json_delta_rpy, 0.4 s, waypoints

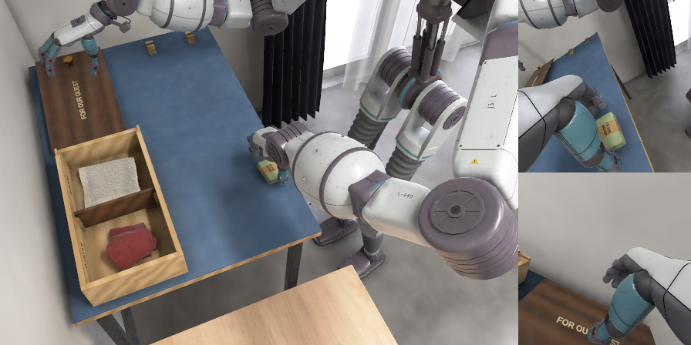R 756 -508 154, 35 3 -94, 93 -17 34, 88, tips 21 3 154, 30 112 155, 5 112 155. L 401 -14 39, -1 0 -100, 2 100 0, 93, tips 21 -1 153, 30 -114 155, 6 -114 154. Camera 809 629 1038, -30 -51 -80, -86 50 0

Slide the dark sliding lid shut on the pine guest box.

{"right": {"position": {"x": -2.2, "y": -60.1, "z": -16.1}, "rotation": {"roll": 5.2, "pitch": 8.6, "yaw": -23.9}, "thumb": {"thumb_x": 0.1, "thumb_y": 0.9, "thumb_z": 0.0}, "index": {"index_x": 0.0, "index_y": -0.5, "index_z": 0.0}, "middle": {"middle_x": 0.0, "middle_y": -0.5, "middle_z": 0.0}}, "left": {"position": {"x": 0.0, "y": -0.1, "z": -14.7}, "rotation": {"roll": 0.0, "pitch": -0.1, "yaw": 0.2}, "grip": 0.69, "thumb": {"thumb_x": 0.1, "thumb_y": -6.6, "thumb_z": 0.0}, "index": {"index_x": 0.0, "index_y": 4.0, "index_z": 0.0}, "middle": {"middle_x": 0.0, "middle_y": 6.8, "middle_z": 0.0}}}
